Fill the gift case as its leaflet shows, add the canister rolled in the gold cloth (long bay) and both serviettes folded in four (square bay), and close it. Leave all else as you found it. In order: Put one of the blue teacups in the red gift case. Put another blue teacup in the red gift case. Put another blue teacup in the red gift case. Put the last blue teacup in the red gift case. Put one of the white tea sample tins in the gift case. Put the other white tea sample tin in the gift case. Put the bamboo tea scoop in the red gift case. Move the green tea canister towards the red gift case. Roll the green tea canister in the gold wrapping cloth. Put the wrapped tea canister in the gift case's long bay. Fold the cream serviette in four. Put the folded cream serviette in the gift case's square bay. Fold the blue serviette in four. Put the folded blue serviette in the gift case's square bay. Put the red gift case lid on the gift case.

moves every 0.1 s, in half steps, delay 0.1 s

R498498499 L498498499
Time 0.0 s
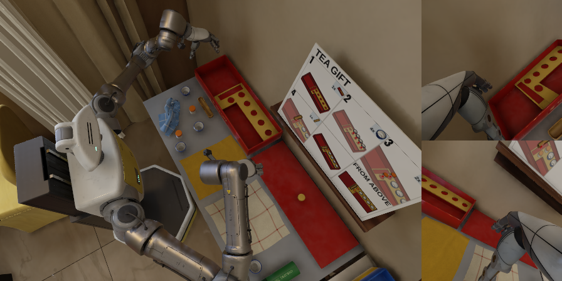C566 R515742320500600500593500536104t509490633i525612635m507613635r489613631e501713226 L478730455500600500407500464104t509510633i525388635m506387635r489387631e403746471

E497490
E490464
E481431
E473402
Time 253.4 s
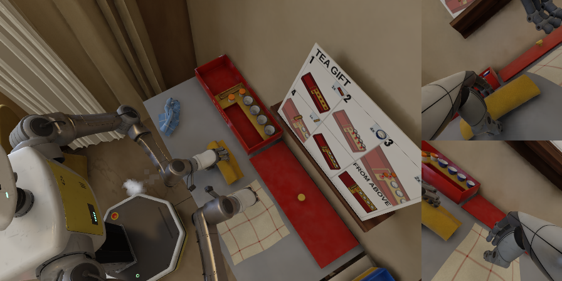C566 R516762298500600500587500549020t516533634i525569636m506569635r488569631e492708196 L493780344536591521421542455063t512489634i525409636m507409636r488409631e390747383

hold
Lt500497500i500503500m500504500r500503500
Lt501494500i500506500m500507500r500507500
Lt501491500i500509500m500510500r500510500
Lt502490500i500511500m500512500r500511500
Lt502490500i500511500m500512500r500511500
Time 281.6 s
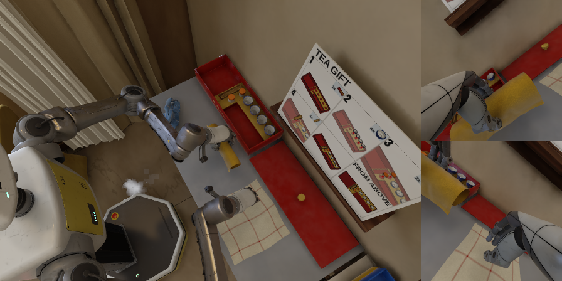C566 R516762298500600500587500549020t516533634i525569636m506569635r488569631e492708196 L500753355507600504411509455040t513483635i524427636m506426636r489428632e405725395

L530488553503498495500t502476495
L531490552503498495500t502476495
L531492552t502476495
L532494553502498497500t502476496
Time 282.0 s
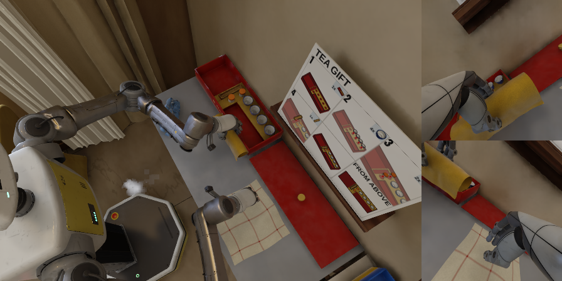C566 R516762298500600500587500549020t516533634i525569636m506569635r488569631e492708196 L507751366510599506412511453040t513483635i524427636m506426636r489428632e405722397

L533496551503498495500t502476496
L534498549t502476496e510482503
L534496549502500497500t502476495
L534496549503498495500t502476495
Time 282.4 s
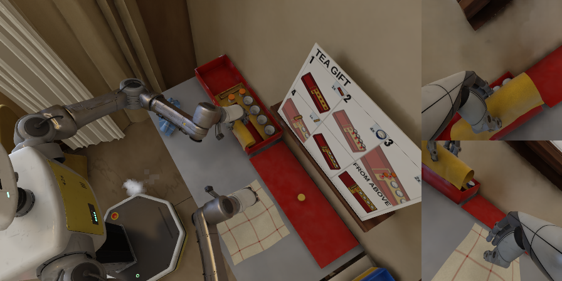C566 R516762298500600500587500549020t516533634i525569636m506569635r488569631e492708195 L515751378512599507413514453040t513483635i524427636m506426636r489428632e406719398

L534498549t502476495
L529510542t502476496
L523526533500500496500t502476496m500506498
L513532521t502476496
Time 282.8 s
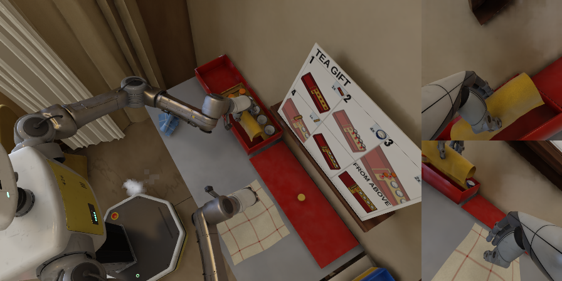C566 R516762298500600500587500549020t516533634i525569636m506569635r488569631e492708196 L523752388513599508414515452040t513483634i524427636m506426636r489428632e409716397

L502530508t502476496
L497518501t502476495
Lt502476495
Lt502476495
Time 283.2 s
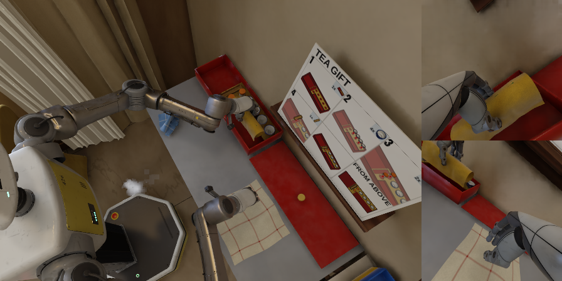C566 R516762298500600500587500549020t516533634i525569636m506569635r488569631e492708195 L525758391515599508414517452040t513483635i524427636m506427636r489428632e409719396

Lt502476496
Lt502476496
Lt502476496
Lt502476495
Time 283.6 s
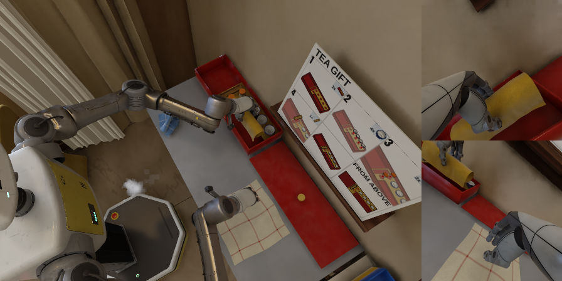C566 R516762298500600500587500549020t516533634i525569636m506569635r488569631e492708195 L526758391515599508414517452040t513483635i524427636m506426636r489428632e409719396

Lt502476495
Lt502476495
Lt502476496
Lt502476496
Lt502476496
Lt502476495
Lt502476495
Lt502476495
Lt502476496
Lt502476496
Lt502476496
Lt502476495
L496500500t502476495
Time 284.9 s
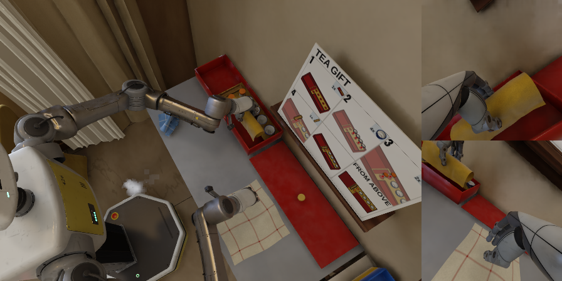C566 R516762298500600500587500549020t516533634i525569636m506569635r488569631e492708195 L526758391515599508414517452040t513483635i524427636m506426636r489428632e409719396

L496504500t502476495
L497508501t502476496
L498508499t502476496
L498508499t502476496
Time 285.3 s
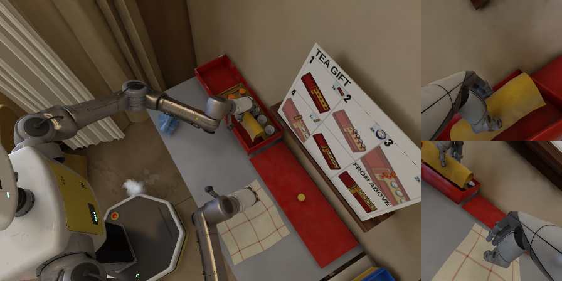C566 R516762298500600500587500549020t516533634i525569636m506569635r488569631e492708195 L525760391515599508414517452040t513483635i524427636m506426636r489428632e409720396

L496508500t502476495e504500497
L496510500t502476495e504500497
L497508501t502476495e505502496
L497508501t502476496e504504493
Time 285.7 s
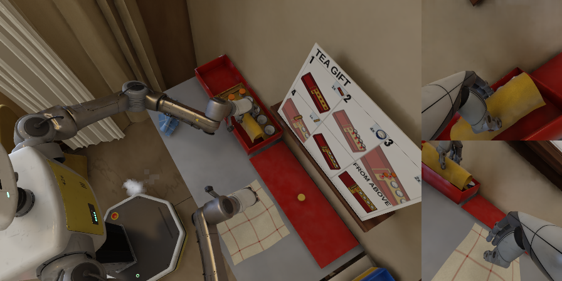C566 R516762298500600500587500549020t516533634i525569636m506569635r488569631e492708195 L525762390515599508414517452040t513483635i524427636m506426636r489428632e409720395

L497508501t502476496e504504493
L497508501t502476496e504504493
L497510498t502476495e504504493
L497508498501498498500t502476495e504504493
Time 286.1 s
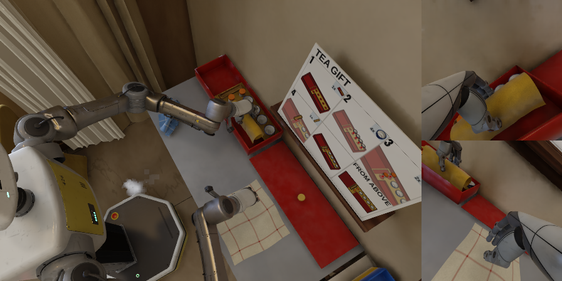C566 R516762298500600500587500549020t516533634i525569636m506569635r488569631e492708195 L525765391515599508414517452040t513483635i524427636m506426636r489428632e408721395

L497508501t502476495
L497508501t502476496
L498508499t502476496
L497508498t502476496
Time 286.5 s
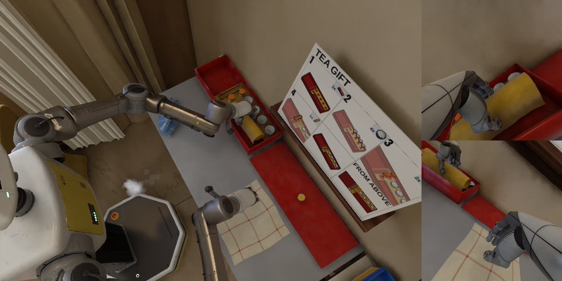C566 R516762298500600500587500549020t516533634i525569636m506569635r488569631e492708195 L525767391516598509414518451040t513483635i524427636m506426636r489428632e408722394

L496508500t502476495
L497510501t502476495
L498510499t502476495
L498508499t502476496
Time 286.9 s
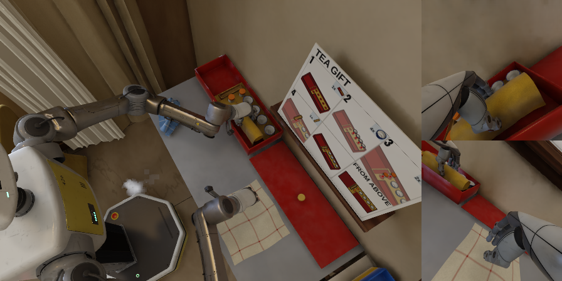C566 R516762298500600500587500549020t516533634i525569636m506569635r488569631e492708195 L525770391516598509414518451040t513483634i524427636m506426636r489428632e408724393

L497508501502500501500t502476496
L495508502t502476496
L496508500t502476495
L496508500499500502500t502476495
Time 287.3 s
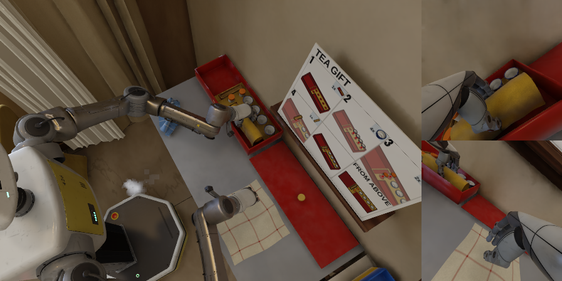C566 R516762298500600500587500549020t516533634i525569636m506569635r488569631e492708195 L525772391515598509414518452040t513483635i524427636m506426636r489428632e408725392

L497508498496500507500t502476495
L497504498494500510500t502476496
L496502500490500513500t502476496
L496502500489500515500t502476496
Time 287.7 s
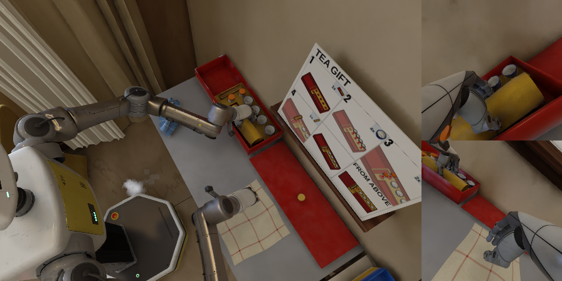C566 R516762298500600500587500549020t516533634i525569636m506569635r488569631e492708195 L525775390509599506413511451040t513483635i524427636m506426636r489428632e409724391

L497502498492500514500t502476495
L495502497492500514500t502476495
L494502499491500516500t502476495
L494500499491500516500t502476496
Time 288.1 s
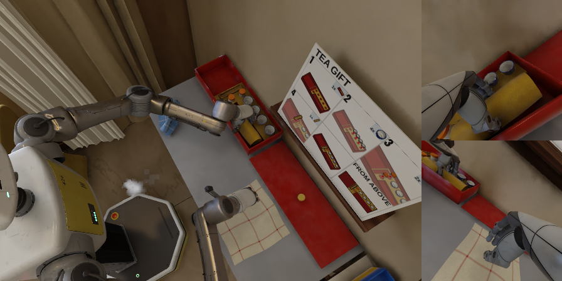C566 R516762298500600500587500549020t516533634i525569636m506569635r488569631e492708195 L524776390498600499413498451040t513483634i524427636m506426636r489428632e413721390

L494502499491500516500t502476496
L495500497492500514500t502476496
L495500497494500510500t502476495
L496498500496500507500t502476495
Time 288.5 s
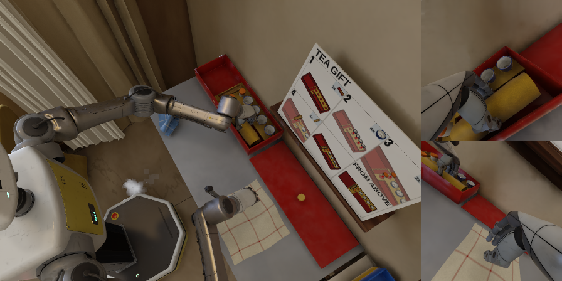C566 R516762298500600500587500549020t516533634i525569636m506569635r488569631e492708195 L523777389486599492414484452040t513483635i524427636m506426636r489428632e418717387

Lt502476495
Lt502476495
Lt502476495
Lt502476496
L496498500t502477496m500505498r500504499
L494498499t502484498i500505499m500501499r500499499
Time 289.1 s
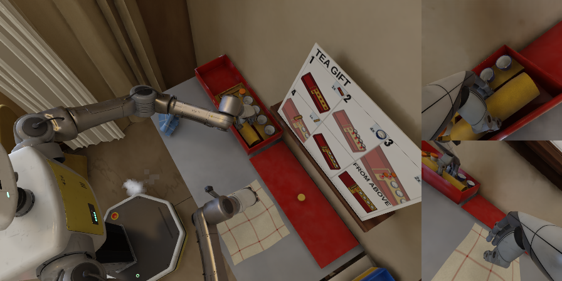C566 R516762298500600500587500549020t516533634i525569636m506569635r488569631e492708195 L523777389485599492414483452040t513483635i524427636m507426636r489428632e419717387

L492496498t501493499i500496500m500495500r500495499
L490494497t501497500i500493500m500493500r500495499
L492494498i500494500m500494500r500492500
Lt500501500
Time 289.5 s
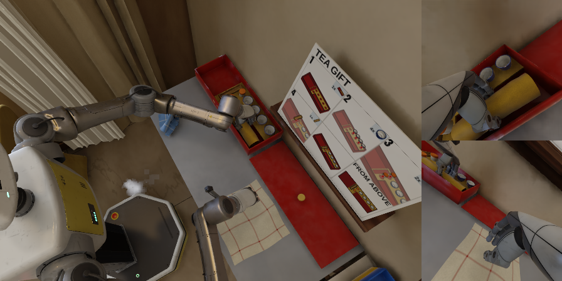C566 R516762298500600500587500549020t516533634i525569636m506569635r488569631e492708195 L522777388485599492414483452041t514479634i525422636m507422636r489423631e418717388

Lm500499500r500497500
hold
hold
hold
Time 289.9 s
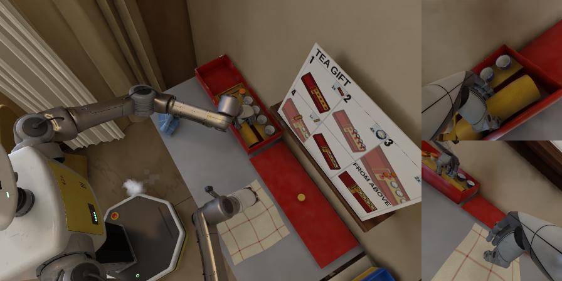C566 R516762298500600500587500549020t516533634i525569636m506569635r488569631e492708195 L521777388485599492414483452045t514479634i525418636m507418636r489418631e418717388

R494498503t500497500i500503500m500502500r500503500 L500482500e508484502
R491498509t499495500i500505500m500505500r500505500 L502464501
R485496515 L504444505501500498500
R483494518 L501434503501500498500
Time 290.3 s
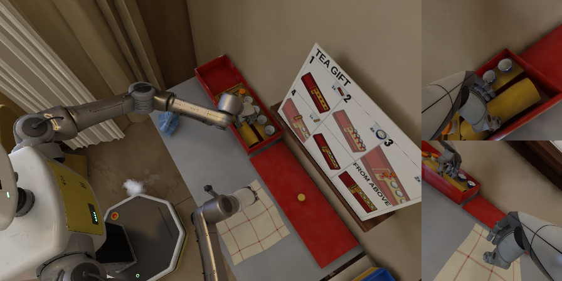C566 R515762299500600500587500549027t515529634i525572636m506572635r488573631e492708196 L522772388485599492414483452045t514480634i525418636m507418636r489418631e418715389

R482494520 L488430498503500495500
R480496519 L472438489504500493500
R479496521 L450458479504500493500
R482494520 L436474471503500495500
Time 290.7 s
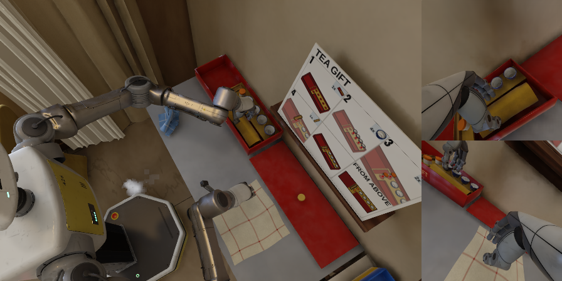C566 R511761303500600500587500549030t515528634i525574636m506574635r488574631e493710200 L519758387490599495414489451045t514480634i525418636m507418636r489418631e415711395

R482494520 L431484468503500495500e453518531
R480496519 L432486466503500495500
R480496519 L430492465502500497500
R482496520 L429498467501502498500
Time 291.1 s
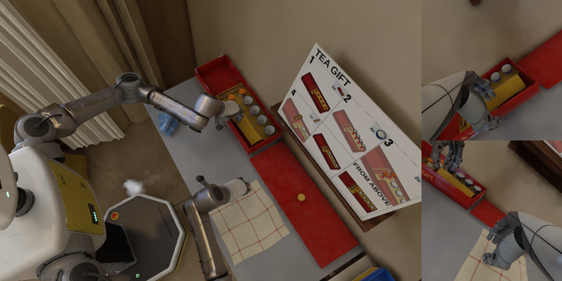C566 R508760307500600500587500549030t515528634i525574636m506574635r488574631e493712205 L505755380495600497413495451045t514480634i525418636m507418636r489418631e404715402

R482496520 L429504467501502498500
R483494518 L429508467501500498500
R483494518 L430512465501500498500e463520509
R482496520e504502525 L432514466
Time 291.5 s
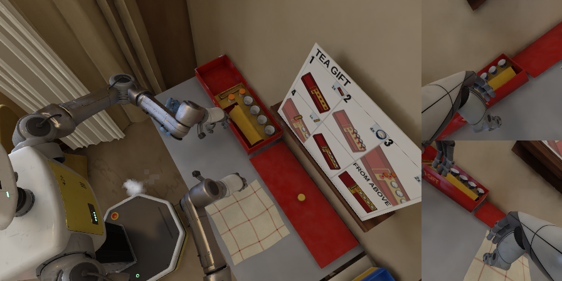C566 R505760312500600500587500549030t515528634i525574636m506574635r488574631e494714210 L490755374498600499413498451045t514480634i525418636m507418636r489418631e394721405

R480496519e504500525 L432512466500500500500
R481496517 L432512466503500499500
R485496515 L445510471
R490496510 L461508480500500500500
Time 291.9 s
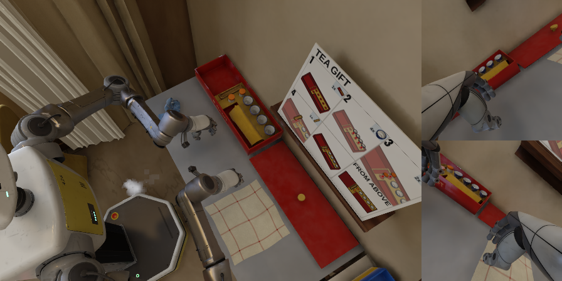C566 R501759316500600500587500549030t515528634i525574636m506574635r488574631e495715214 L476758367500600500413500451045t514480634i525418636m507418636r489418631e385725407

L477506487
R497498501 L491502495
hold
hold
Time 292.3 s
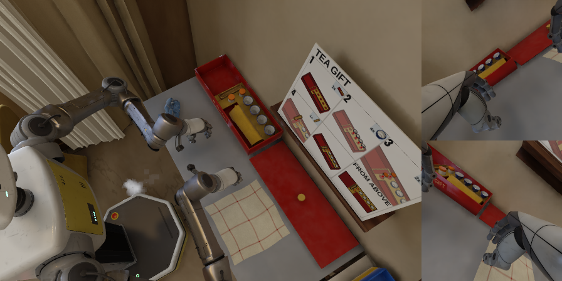C566 R500759317500600500587500549030t515528634i525574636m506574635r488574631e495715216 L473759365500600500413500451045t514480634i525418636m507418636r489418631e382728407

R506500485 L506500485t500498500i500504500m500502500r500502500
R515504469 L515504469t501495500i500507500m500505500r500505500
R525508452 L526506450t501495500m500505500
R531510440 L533508441t501495500i500504499m500505500r500505500
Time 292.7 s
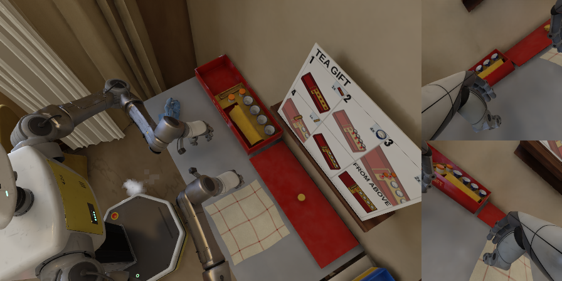C566 R502760313500600500587500549030t515528634i525574636m506574635r488574631e494715213 L475760361500600500413500451038t514477634i525423636m507422636r489422631e385729405

R534510434e492478432 L537510434t500498499i500503499m500501499e558510457
R534510434 L536512435t500493499i500505499m500502499e558506457
R534510434 L536510435t500499500i500500501m500502500r500501500
R533510436 L535510437t500496500i500501500
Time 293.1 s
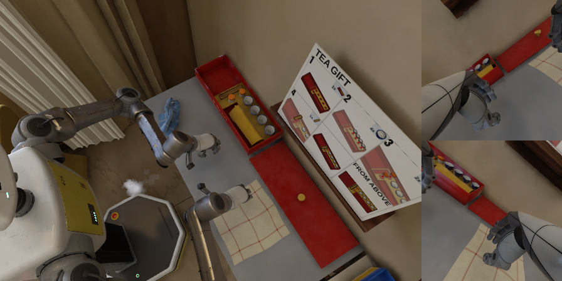C566 R510762299500600500587500549030t515528634i525574636m506574635r488574631e492711198 L483763347499600500413500451028t515471633i525429635m507425635r489425631e397731396

R533510436 L535510437t500502500i500498500
R533510436 L535510437t500502500
R533510436e483470449 L535510437e547500449
R533510436 L535510437e544496449
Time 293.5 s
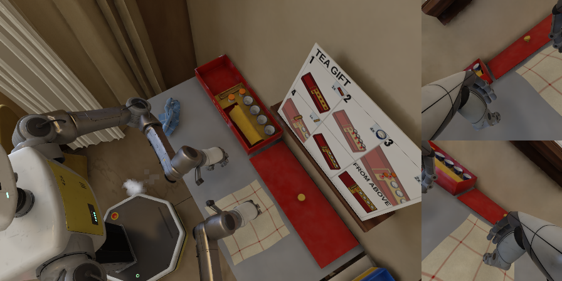C566 R518765285500600500587500549030t515528634i525574636m506574635r488574631e488706185 L492765333499600500413499451029t515472634i525427635m507427635r489426631e407734384

R533510436 L535510437e542498446
R535508437 L533510436e541498443
R532510438 L535510437e538496444
R532510438 L534510439
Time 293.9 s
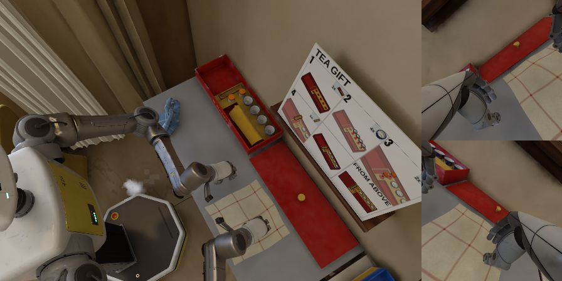C566 R526768271500600500587500549030t515528634i525574636m506574635r488574631e483699174 L500768319499600500413499451030t515472634i525426635m507427635r489426631e416733372

R532516438 L533516441
R530526446 L530526446
R518546464 L521544463
R508560482 L508560482e499512474
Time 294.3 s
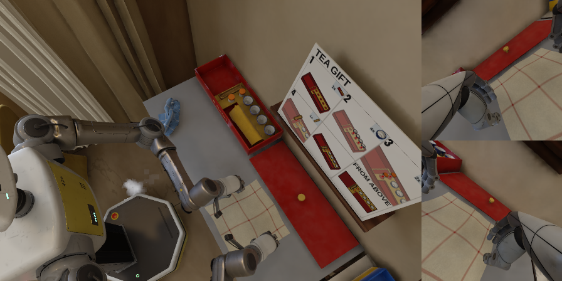C566 R533773258500600500587500549030t515528634i525574636m506574635r488574631e479695167 L507773307499600500413499451030t515472634i525426635m507427635r489426631e423732360

R500554496 L500556496
R497540501 L496540503
R497520501 L496520503
L497506501
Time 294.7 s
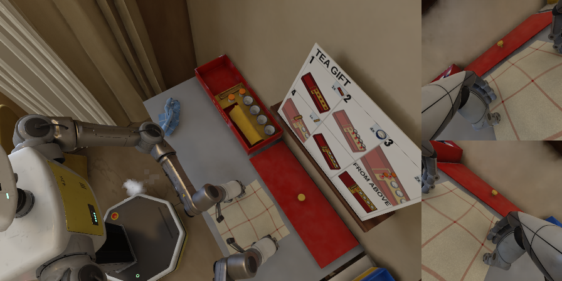C566 R534784257500600500587500549030t515528634i525574636m506574635r488574631e477702168 L508784306499600500413500451030t515472634i525426635m507427635r489426631e422735356

hold
hold
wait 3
R498496503
hold
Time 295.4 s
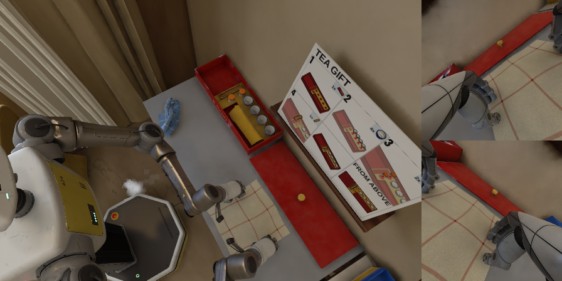C566 R534784257500600500587500549030t515528634i525574636m506574635r488574631e477703168 L508784305500600500413500451030t515472634i525426635m507427635r489426631e422736356

hold
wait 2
R497500501 L497502501
R497502501 L497504501
L497504501
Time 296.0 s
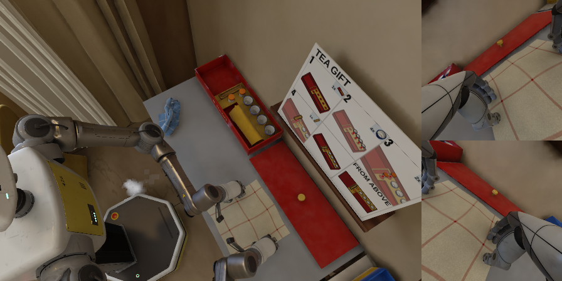C566 R534784257500600500587500549030t515528634i525574636m506574635r488574631e477703168 L508785306500600500413500451030t515472634i525427635m507427635r489426631e422736356

R497500501 L496506500m500499500
hold
R497500501 L497504501r500501500
L497504501t500496500i500502500m500501500r500505500
R497502501 Lt500491498i500504499m500503499r500505500
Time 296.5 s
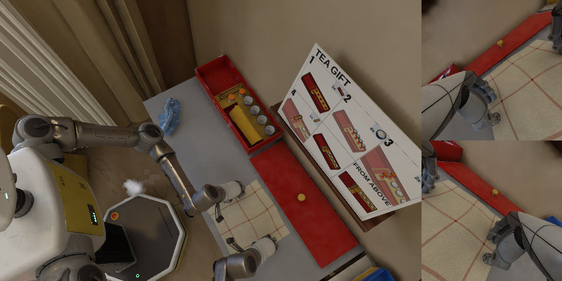C566 R534785257500600500587500549030t515528634i525574636m506574635r488574631e477703168 L508785306500600500413500451030t515472634i525426635m507426635r489426631e421736356

Lt501490498i500505499
Lt500494499m500502500r500502500
Lt499501500i500501500r500502500
Lt498509502i500495501m500497501r500495500
